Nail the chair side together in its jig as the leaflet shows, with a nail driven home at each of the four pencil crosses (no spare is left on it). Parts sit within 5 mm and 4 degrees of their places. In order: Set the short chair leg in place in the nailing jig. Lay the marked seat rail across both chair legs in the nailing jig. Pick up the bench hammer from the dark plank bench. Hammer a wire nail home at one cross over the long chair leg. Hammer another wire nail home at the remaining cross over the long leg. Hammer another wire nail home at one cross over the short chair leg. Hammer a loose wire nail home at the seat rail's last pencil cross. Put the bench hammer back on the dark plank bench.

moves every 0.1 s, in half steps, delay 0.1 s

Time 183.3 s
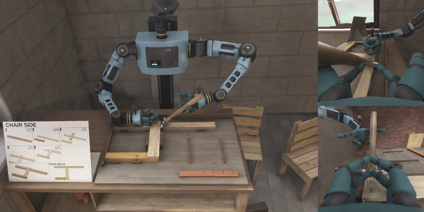C538 R478747536600500497497506400000t519491629i519505629m481507628r481492628e394742608 L512734542402512486486505599112t519591617i519407615m481477631r481520631e613689598

Rt500506497i500491496m500491496r500509496 Lm500506502
R500502503t500517491i500477485m500476486r500524486 Lm500503500
R499504502t500523486i500469476m500468476r500532476 Lm500499499
Rt500517490i500475482m500475482r500526482
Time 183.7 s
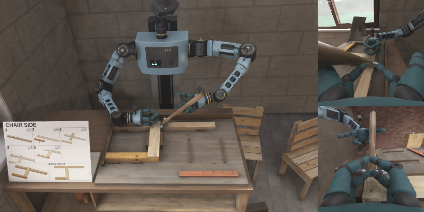C538 R478748536600500497497506400000t519492628i519503628m481505628r481494628e394742608 L512734542402512486486505599112t519591617i519408615m481483632r481520631e613689598

R499502502t500511494i500484489m500483489r500517489
Rt500504498i500493495m500492495r500508495
Rt500497502i500502501m500502501r500499501 Lm500499500
Rt500496502i500504502m500504502r500496502
Rr500497501
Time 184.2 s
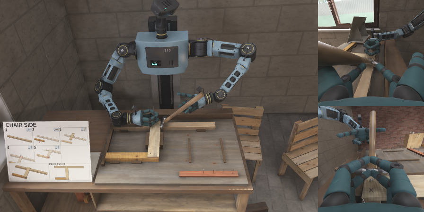C538 R478748536600500497497506400000t519492628i519504627m481505628r481493628e394742608 L512734542402512486486505599112t519591617i519408615m481481631r481520631e613689598

Rt500499500i500501500m500501500r500499500
Rt500511494i500484491m500484491r500516491
Rt500521487i500471479m500471479r500530479
R499500502t500521487i500471477m500470477r500530477
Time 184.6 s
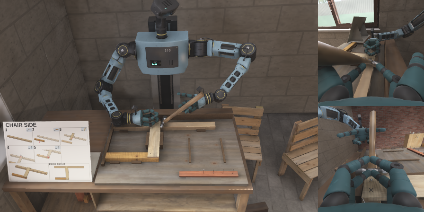C538 R478748536600500497497506400000t519492628i519503627m481505627r481494628e394742608 L512734542402512486486505599112t519591617i519408615m481481631r481520631e613689598

Rt500514493i500480487m500479486r500521486
R499502502t500507497i500489493m500488493r500512493
R500502503t500501500i500498499m500497499r500503499
R500504503t500496502i500505502m500504502r500496502
Ri500505502m500504502
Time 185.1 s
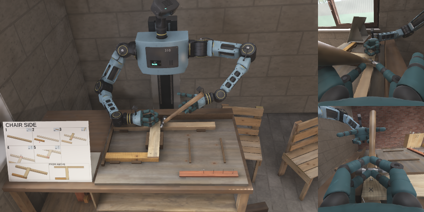C538 R478749536600500497497506400000t519492628i519504627m481506628r481493628e394742608 L512734542402512486486505599112t519591617i519408615m481481631r481520631e613689598

hold
Rt500506498i500492497m500491496r500509496
Rt500517491i500477486m500476485r500524486
Rt500524486i500467476m500467476r500533476
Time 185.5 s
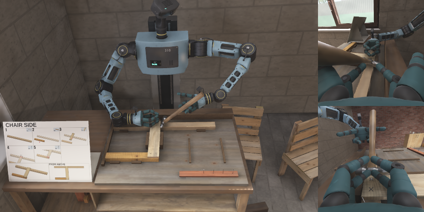C538 R478749536600500497497506400000t519492628i519504627m481505628r481494628e394742608 L512734542402512486486505599112t519591617i519408615m481481631r481520631e613689598

Rt500518490i500475482m500474481r500526482
Rt500511494i500484490m500482489r500517489
Rt500505498i500493496m500491495r500508495
Rt500498501i500502501m500501500r500499500
R499500502t500496502i500504502m500504502r500497502
hold
R499502502t500502499i500497498m500496498r500504498
